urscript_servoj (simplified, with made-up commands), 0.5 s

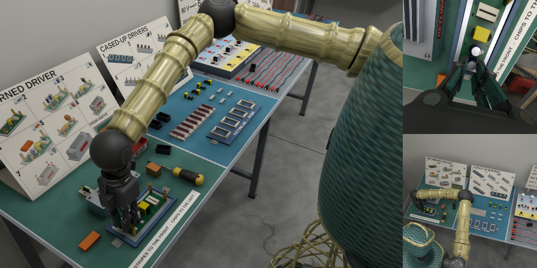R joints 97 -4 71 92 -82 -70 5, 590 307 54, -1 1 -100, -100 2 1, 19. Torso joints 636. Base. Camera 198 647 726, 37 -69 -62, -87 -49 3
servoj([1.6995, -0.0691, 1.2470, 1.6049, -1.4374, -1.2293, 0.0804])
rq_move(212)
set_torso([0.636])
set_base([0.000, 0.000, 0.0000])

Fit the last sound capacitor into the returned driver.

servoj([1.7006, -0.0728, 1.2369, 1.6015, -1.4361, -1.2221, 0.0809])
rq_move(226)
set_base([0.000, 0.000, -0.0001])
